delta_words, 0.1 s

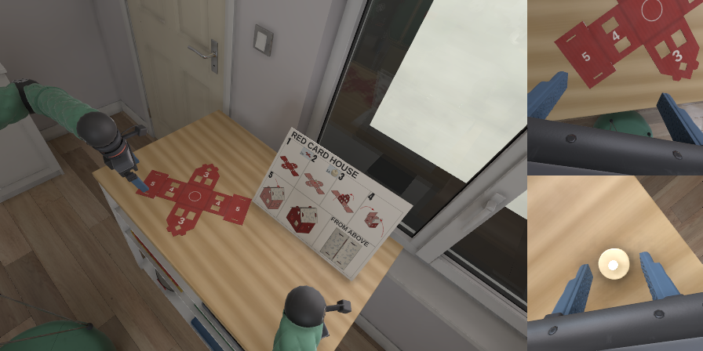R 241 835 217, 34 93 13, 34 0 -94, 59. L -295 729 590, 27 95 14, 47 0 -88, 110. Camera 864, 10 76 65, 99 -12 0

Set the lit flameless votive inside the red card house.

R right 3 down 10 away 1 tipaway 0 L right 0
